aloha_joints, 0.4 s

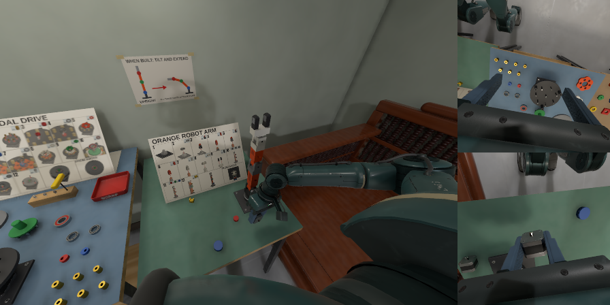R joints 52 66 -81 118 72 -65 44, 346 -237 82, -1 21 -98, -13 97 21, 35. L joints 32 116 -17 127 118 -90 26, 274 393 379, 0 0 -100, 0 100 0, 110. Torso joints 382. Base. Head -22 38. Camera 109 -32 622, 73 -29 -62, -37 -93 0
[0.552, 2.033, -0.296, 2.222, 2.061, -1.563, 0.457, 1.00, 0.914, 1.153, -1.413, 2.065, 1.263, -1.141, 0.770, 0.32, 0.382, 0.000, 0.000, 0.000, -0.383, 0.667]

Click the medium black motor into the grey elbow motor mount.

[0.552, 2.032, -0.295, 2.222, 2.061, -1.563, 0.457, 1.00, 0.814, 1.336, -1.247, 1.861, 2.089, -0.970, 0.070, 0.00, 0.382, 0.000, 0.000, 0.000, -0.381, 0.667]
